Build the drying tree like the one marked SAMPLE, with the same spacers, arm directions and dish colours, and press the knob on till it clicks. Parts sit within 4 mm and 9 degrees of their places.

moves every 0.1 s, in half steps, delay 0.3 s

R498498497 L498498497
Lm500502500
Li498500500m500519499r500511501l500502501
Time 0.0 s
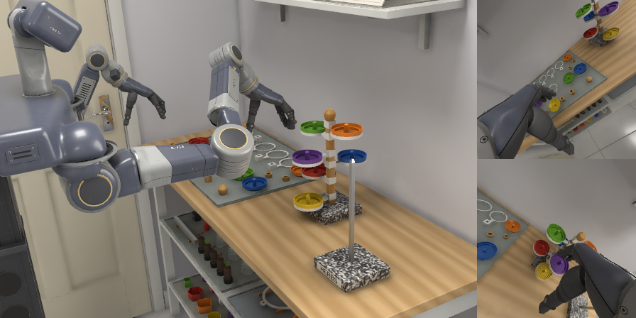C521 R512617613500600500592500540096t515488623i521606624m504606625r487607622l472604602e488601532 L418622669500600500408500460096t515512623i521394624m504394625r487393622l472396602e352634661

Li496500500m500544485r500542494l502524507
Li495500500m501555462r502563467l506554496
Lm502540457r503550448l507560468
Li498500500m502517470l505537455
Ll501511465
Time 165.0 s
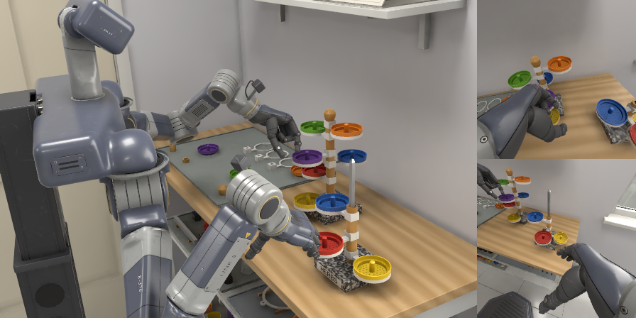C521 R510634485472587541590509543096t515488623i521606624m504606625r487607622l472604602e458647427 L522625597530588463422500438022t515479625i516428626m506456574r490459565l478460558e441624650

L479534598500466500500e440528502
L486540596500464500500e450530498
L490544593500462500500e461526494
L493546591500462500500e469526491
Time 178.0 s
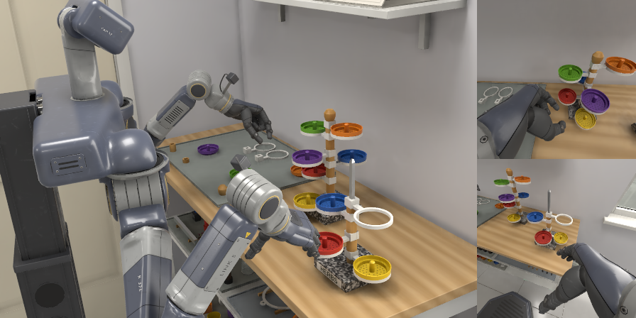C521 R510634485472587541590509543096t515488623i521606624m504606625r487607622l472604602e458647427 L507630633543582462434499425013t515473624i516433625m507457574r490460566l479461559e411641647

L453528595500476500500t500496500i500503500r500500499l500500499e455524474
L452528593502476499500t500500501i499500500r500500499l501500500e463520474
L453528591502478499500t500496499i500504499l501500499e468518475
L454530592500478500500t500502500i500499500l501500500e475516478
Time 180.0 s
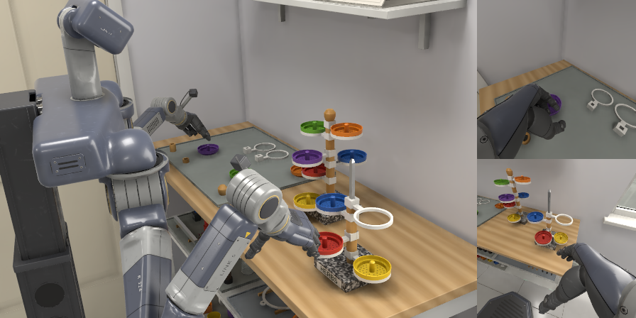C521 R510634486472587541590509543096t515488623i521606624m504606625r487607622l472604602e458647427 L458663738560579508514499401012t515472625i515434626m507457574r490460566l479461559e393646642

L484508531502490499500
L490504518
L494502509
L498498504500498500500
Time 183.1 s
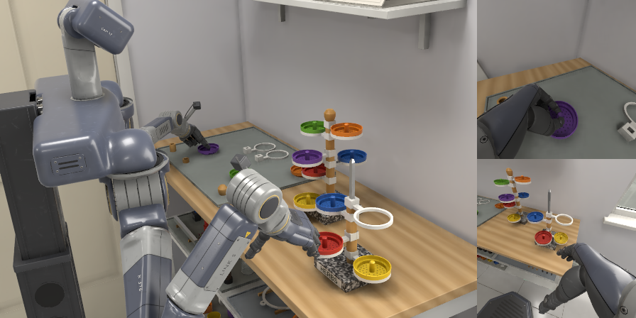C521 R510634486472587541590509543096t515488623i521606624m504606625r487607622l472604602e458647427 L458675753560579516526500403000t515465624i517443626m507456570r490460562l479461556e401641647

L552430428501514502500t502486495m500500497r500499497l500499498e490502495
L554436424500514500500e491502496
L552438425499514498500m500500497e497500499
L552436425502516499500m500499498r499499499l500499499e502496503
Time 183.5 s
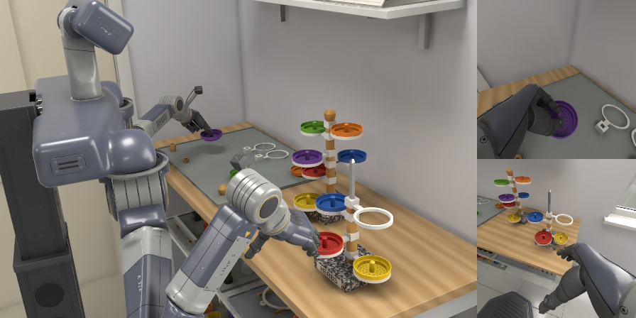C521 R510634486472587541590509543096t515488623i521606624m504606625r487607622l472604602e458647427 L465658742560579512519501402000t515465624i517443626m507456567r491460559l479461553e398642646

L554434424502516499500e507490507
L554436424500516500500e510486513
L554436424500516500500t503486495m500499499r500499499l500499499e514482515
L554434424500516500500e518478517
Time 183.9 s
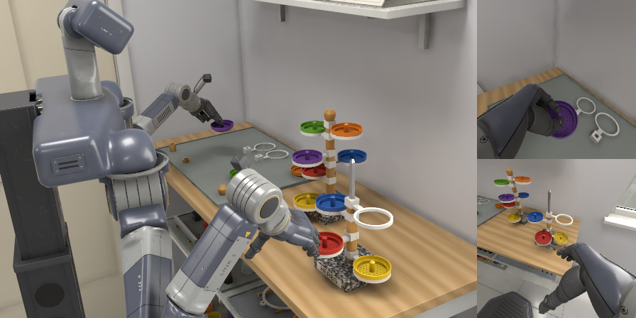C521 R510634486472587541590509543096t515488623i521606624m504606625r487607622l472604602e458647427 L477644726561579507509502400000t515465624i517443626m507456564r490459557l479459552e398641646

L552434425500514500500e523474519
L551434426502514499500e526470519
L552434425501516497500e529468520
L552436425499516498500e534464521
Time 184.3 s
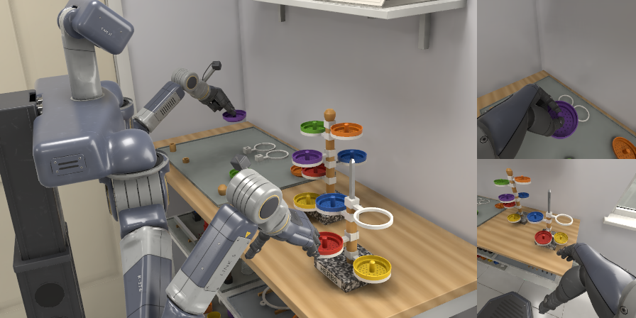C521 R510634486472587541590509543096t515488623i521606624m504606625r487607622l472604602e458647427 L489631710562579500497503400001t516465624i517443626m507455563r490458556l478458551e402637650

L553436427500514500500e539460521
L552434425502514499500e545456519
L551436423502514499500e547456515
L549442420502514499500e550458512
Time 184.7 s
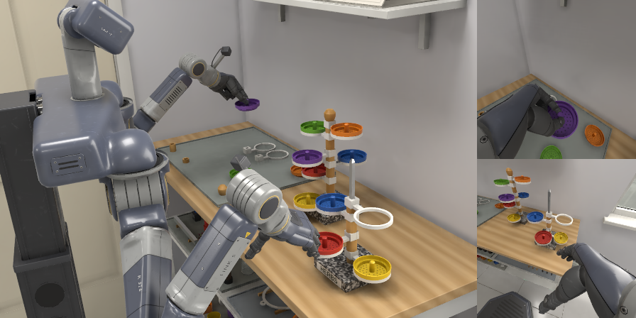C521 R510634486472587541590509543096t515488623i521606624m504606625r487607622l472604602e458647427 L501617693562578494487503401001t516465624i517443626m507455563r490458556l478458551e409629654

L549448416500514500500e552460508
L547456409499514498500e550464504
L545462406501512497500
L539472400502510499500
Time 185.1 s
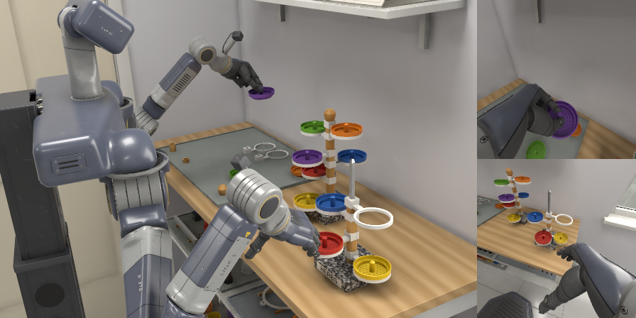C521 R510634486472587541590509543096t515488623i521606624m504606625r487607622l472604602e458647427 L512604676561578489476504403001t516465624i517443626m507455563r490458556l478458551e420620657

L535480398500510500500e554476492
L532488396499510498500e550478490
L531494394499510498500e551482487
L528498393499508498500e558482480
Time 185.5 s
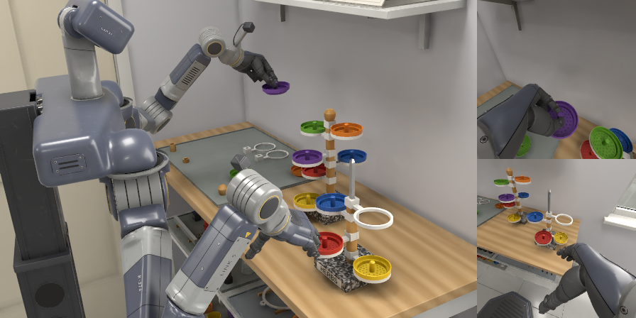C521 R510634485472587541590509543096t515488623i521606624m504606625r487607622l472604602e458647427 L522597655560578484468505405001t516465624i517443626m507455563r490458556l478458551e431613656

L528498393499508498500e564482474
L530498392500508500500e564480474
L528498393500508500500e565478469
L528498393499508498500e566478462
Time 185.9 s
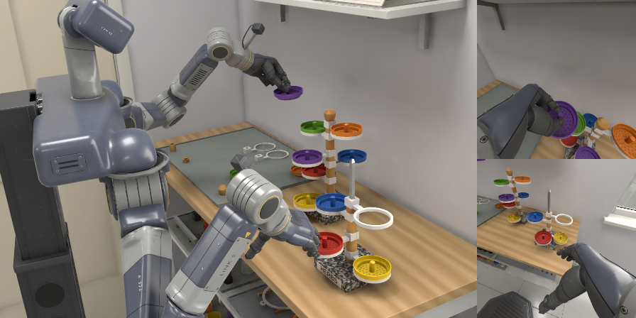C521 R510634485472587541590509543096t515488623i521606624m504606625r487607622l472604602e457647428 L529596632560577480462505407001t516465624i517443626m507455563r490458556l478458551e443609652

L528498393499508498500e568478453
L526500394500508500500e565476450
L529498395499508498500e564480444
L529498395499508498500e562478440
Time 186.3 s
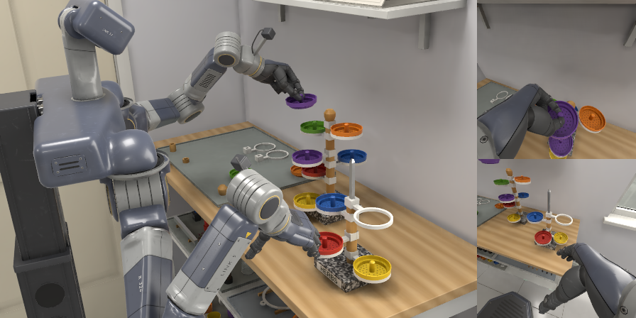C521 R510634485472587541590509543096t515488623i521606624m504606625r487607622l472604602e458647427 L536596608559577476457505410001t516465624i517443626m507455563r490458556l478458551e458605644

L528498393499508498500e555478437
L526498394499508498500
L526498394499508498500
L527498396499508498500
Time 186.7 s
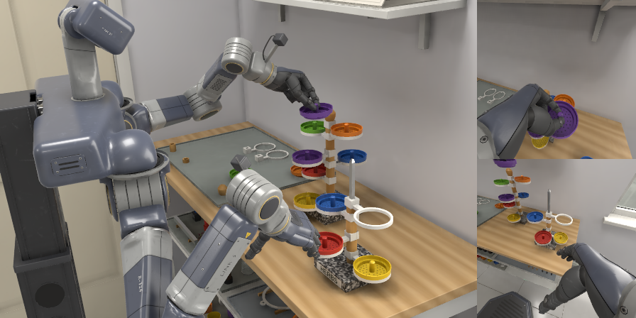C521 R510634485472587541590509543096t515488623i521606624m504606625r487607622l472604602e458647427 L543596584558577472452505412001t516465624i517443626m507455563r490458556l478458551e471599631

L527498396499508498500e536480426
L527498396499508498500
L527496396499508498500
L526500394499508498500
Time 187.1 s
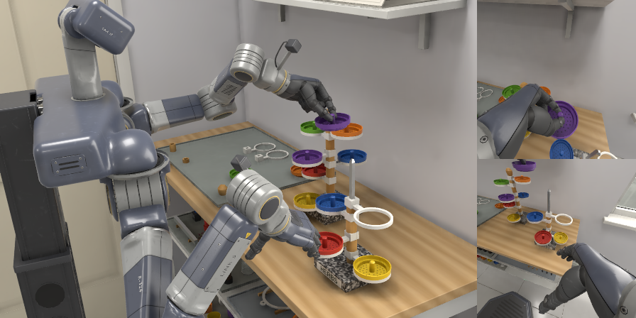C521 R510634485472587541590509543096t515488623i521606624m504606625r487607622l472604602e458647427 L549596561557576469447505415001t516465624i517443626m507455563r490458556l478458551e481596614

L527502396499506498500e516484412
L528516400500500500500e510488409
L526536409500494500500e507500401
L522566432499482503500e501520410
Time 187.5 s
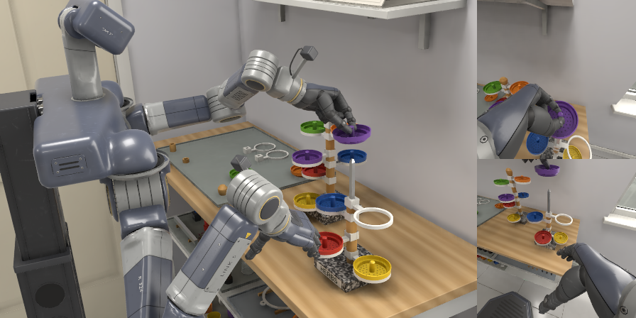C521 R510634485472587541590509543096t515488623i521606624m504606625r487607622l472604602e458647427 L556596537555576465442505419001t516465624i517443626m507455563r490458556l478458551e486593595

L517588463498470504500e496532422
L510596494496466505500e498534440
L504590514497466507500
L498570520498472504500
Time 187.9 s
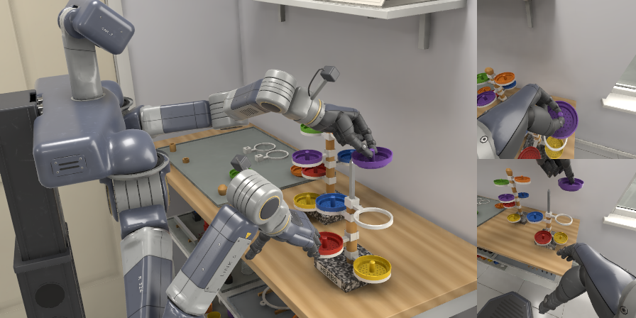C521 R510634485472587541590509543096t515488623i521606624m504606625r487607622l472604602e458647427 L562607520557577470450504414001t516465624i517443626m507455563r490458556l478458551e487596576

L495548515499482503500
L496524509499490503500
L498508504
L497500502500498500500
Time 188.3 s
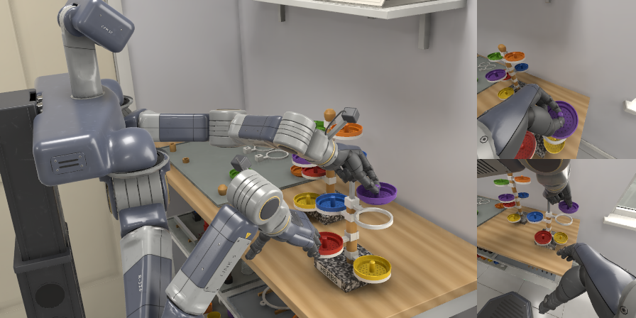C521 R510634485472587541590509543096t515488623i521606624m504606625r487607622l472604602e457647428 L564624522559578482471500404001t516465624i517443626m507455563r490458556l478458551e486602570

hold
Lt503486495r500499500
hold
hold
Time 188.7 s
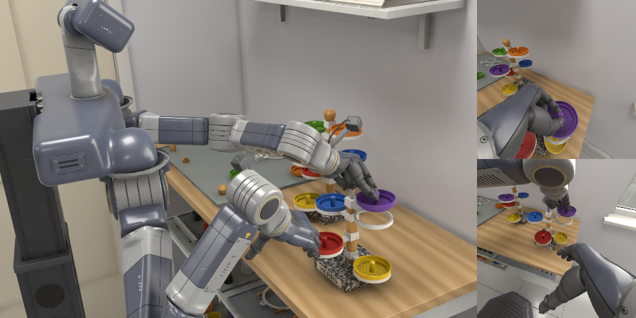C521 R510634485472587541590509543096t515488623i521606624m504606625r487607622l472604602e457647428 L564627523559579484474500403001t516465624i517443626m507455563r490458556l478458551e486603569

hold
L496498505
hold
hold
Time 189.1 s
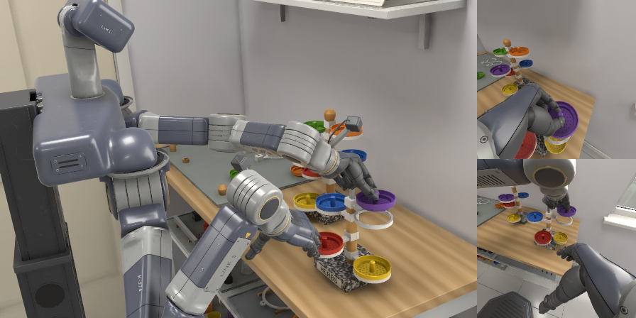C521 R510634485472587541590509543096t515488623i521606624m504606625r487607622l472604602e457647428 L564627523559579484474500403001t517465624i517443626m507455563r490457556l478458551e486603569

hold
L492512503
L489526502
L492530503
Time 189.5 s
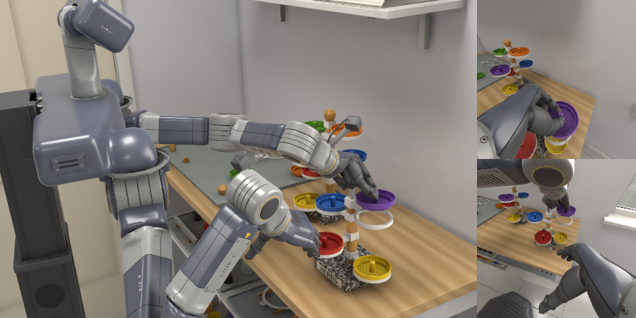C521 R510634485472587541590509543096t515488623i521606624m504606625r487607622l472604602e457647428 L563627523559579484474500403001t517465624i517443626m507455563r490457556l478458551e486603569

L496526500
L496524500
L496518500
L497510502
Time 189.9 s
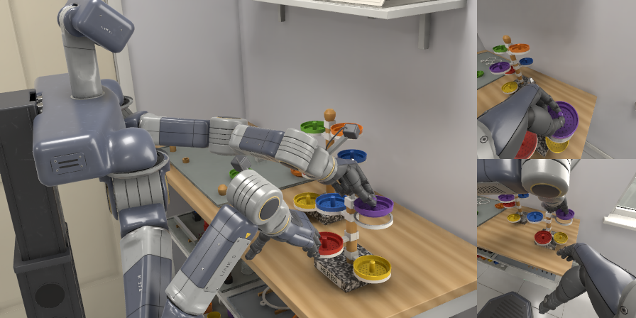C521 R510634485472587541590509543096t515488623i521606624m504606625r487607622l472604602e457647428 L563632523559579484474500403001t517465624i517443626m507455563r490457556l478458551e486607570

hold
hold
L498498501
hold
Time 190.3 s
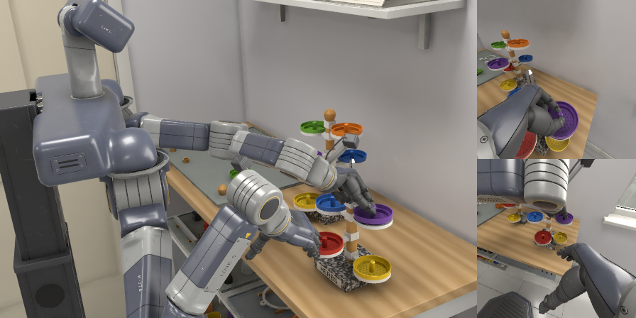C521 R510634485472587541590509543096t515488623i521606624m504606625r487607622l472604602e457647428 L562636523559579484474500403001t517465624i517443626m507455563r490457556l478458551e486608570

hold
Lt501490497i501511496
L497496502t500497499i500504499
L497494502t500501500i500499500
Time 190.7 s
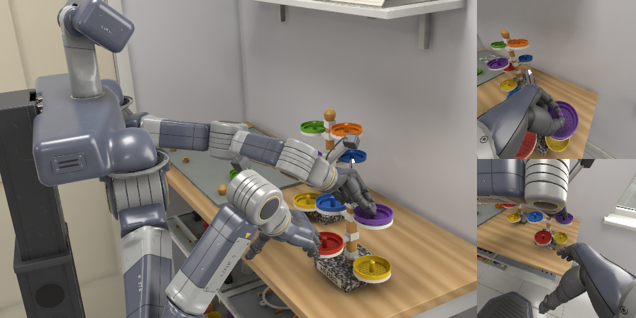C521 R510634485472587541590509543096t515488623i521606624m504606625r487607622l472604602e457647428 L563636523559579484474500403001t517465624i517443626m507455563r490457556l478458551e486608570

L496488500t500502500i500498500
L491468501500502500500t500503500i500497500
L487442498499506503500t501504500i500496500e506464501
L498422485501516506500t500505500i499493500m500502504r500502503l500502503
